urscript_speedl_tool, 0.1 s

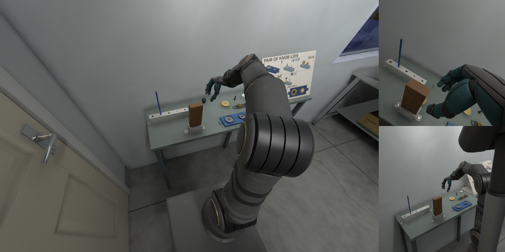R 91 396 510, -32 94 -8, -25 -1 97, 39, tips 13 14 105, 18 64 105, 3 65 106. Camera 1450, 0 77 64, 100 0 0

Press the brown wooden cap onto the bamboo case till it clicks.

speedl(in_tool([0.000, 0.000, 0.000, 0.00, 0.00, 0.00]), a=5)
rq_move(132)
set_thumb([0.000, 0.000, 0.000])
set_index([0.000, 0.000, 0.000])
set_middle([0.000, 0.000, 0.000])
